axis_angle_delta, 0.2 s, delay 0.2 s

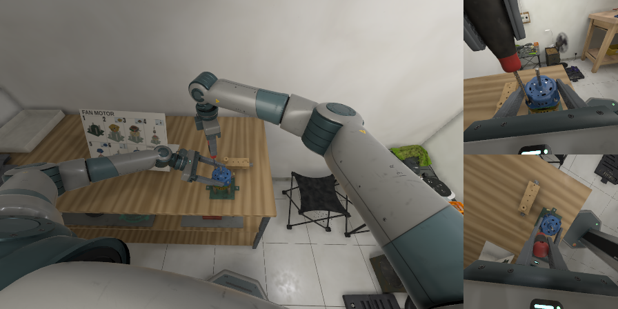R 553 226 1111, 0 0 -100, -84 -55 0, 31. L 531 188 973, 23 -85 -47, -97 -26 0, 83. Base. Head 16 51. Camera 130 25 1643, 61 18 -78, 28 -96 0

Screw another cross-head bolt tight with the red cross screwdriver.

right position: 0.1 0.0 0.4; rotation: 0.00 0.00 1.00 51.9; gripper: 0.0
left position: 0.0 0.0 0.0; rotation: 0.71 0.10 0.69 0.1; gripper: 7.3
base: 0.0 0.0 0.0
head: 0.1 0.0
